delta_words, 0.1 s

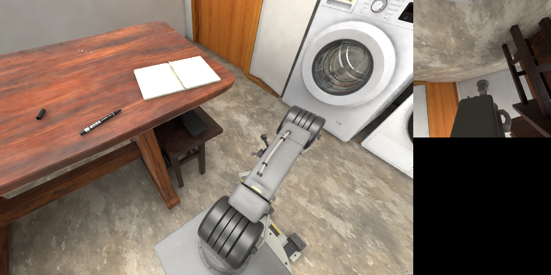R 250 828 578, -52 68 52, -74 -7 -66, 40. Base. Head -35 50. Camera 1062, 0 77 64, 100 0 0

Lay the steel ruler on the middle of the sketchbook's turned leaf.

R right 13 down 51 away 4 tipnear 7 ccw 1 tipright 7 B500500500
